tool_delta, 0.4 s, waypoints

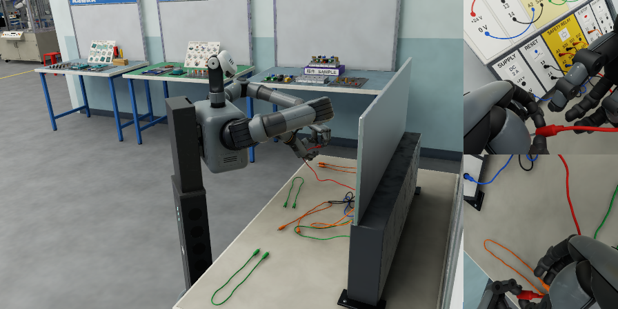R 340 768 1869, 74 17 65, 14 91 -40, 36, tips 17 20 123, 26 73 124, 6 73 124, -13 41 66. L 387 783 1893, 11 93 -35, -58 35 74, 0, tips 17 -33 107, 25 -55 109, 6 -45 64, -14 -42 57. Base. Camera 921, -2 39 92, 100 6 0

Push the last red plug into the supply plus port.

R501501500t500500500i500500500m500500500r500500500 L501498500500500500501t503491496i499509495m500500500r500500500 B500500538
